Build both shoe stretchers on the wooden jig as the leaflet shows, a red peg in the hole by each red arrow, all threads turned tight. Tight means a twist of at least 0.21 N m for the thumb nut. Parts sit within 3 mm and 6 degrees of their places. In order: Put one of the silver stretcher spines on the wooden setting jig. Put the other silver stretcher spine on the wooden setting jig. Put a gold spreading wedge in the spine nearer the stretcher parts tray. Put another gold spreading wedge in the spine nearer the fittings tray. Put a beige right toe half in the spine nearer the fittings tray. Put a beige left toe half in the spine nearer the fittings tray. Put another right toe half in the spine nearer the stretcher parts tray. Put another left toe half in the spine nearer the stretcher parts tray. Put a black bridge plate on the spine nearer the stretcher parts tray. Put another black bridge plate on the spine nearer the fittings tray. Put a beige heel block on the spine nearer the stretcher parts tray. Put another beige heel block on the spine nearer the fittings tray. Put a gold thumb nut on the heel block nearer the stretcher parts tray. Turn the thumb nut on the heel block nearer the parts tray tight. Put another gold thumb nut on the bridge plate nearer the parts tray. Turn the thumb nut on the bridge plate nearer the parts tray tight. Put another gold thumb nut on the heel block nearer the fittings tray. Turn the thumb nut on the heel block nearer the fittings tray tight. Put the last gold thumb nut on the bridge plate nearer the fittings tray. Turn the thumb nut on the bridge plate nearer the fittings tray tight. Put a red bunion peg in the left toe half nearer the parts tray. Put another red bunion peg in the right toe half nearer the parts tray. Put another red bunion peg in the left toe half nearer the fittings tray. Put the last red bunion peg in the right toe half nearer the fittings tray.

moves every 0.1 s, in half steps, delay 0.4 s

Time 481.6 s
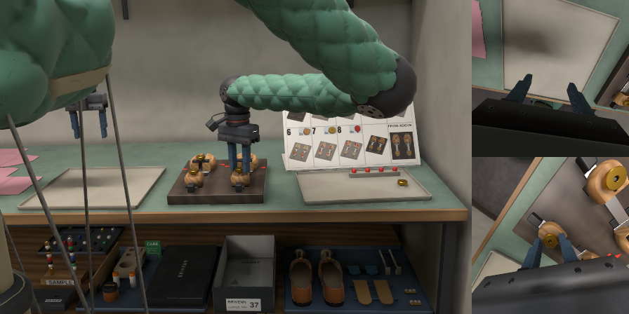C518 R495613576501600500419500559034e560540468 L387592603500600500600500490070e271508562

R501498498500550500500
R501500498500594500500
R499500496502614499500
R499500496502618499500
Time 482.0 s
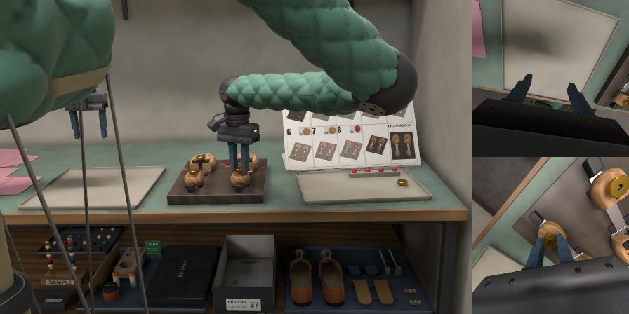C518 R495613576500600500419500558025e560540468 L387592603500600500600500490070e271508562

R499500498500620500500
R499500498501618502500e445558483
R499500498502618501500
R499500498500618500500
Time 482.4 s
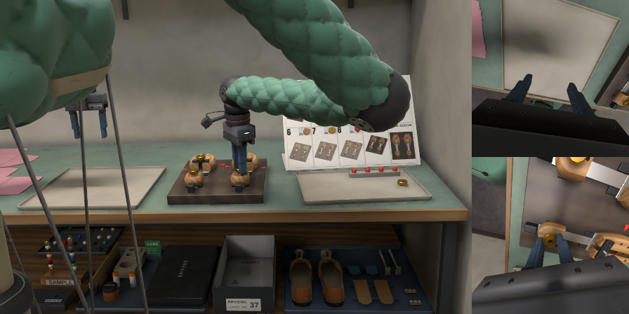C518 R495613576501600500484500599025e554549463 L387592603500600500600500490070e271508562

R499500498500616500500
R500500500502620499500
R500500500502620499500
R500500500502618499500
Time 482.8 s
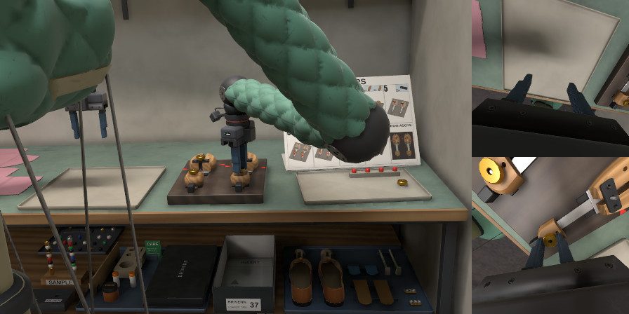C518 R495614575500600500566500575025e543561458 L387592603500600500600500490070e271508562

R500500500502616499500
R500500500502616499500
R500500500500618500500
R500500500500620500500
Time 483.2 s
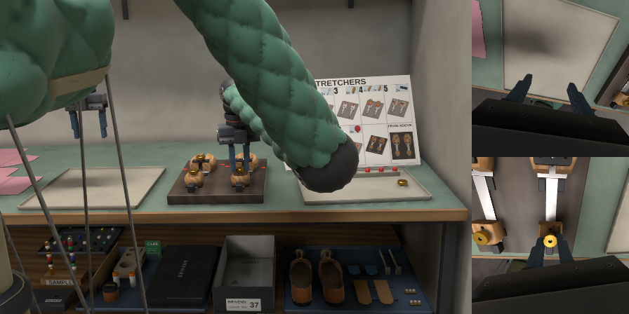C518 R495614575500600500600500494025e527573454 L387592603500600500600500490070e271508563

R500500500502618499500
R502500499502618499500
R502500499500618500500
R501500498500616500500
